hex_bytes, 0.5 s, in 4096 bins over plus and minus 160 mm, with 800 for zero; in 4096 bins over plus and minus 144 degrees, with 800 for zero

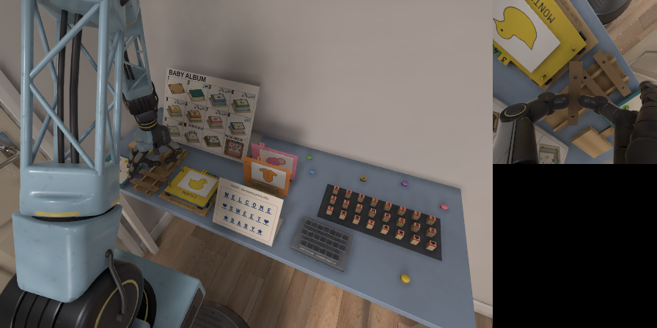R -341 673 648, -2 100 -2, -94 -3 -34, 13, tips 0 -20 158, 30 115 164, 0 16 160, -30 116 164. Base. Camera 1540, -3 73 68, 100 4 0

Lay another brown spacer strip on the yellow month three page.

9957448248157F2A12FFF800800800800800800800800800800800800800800800
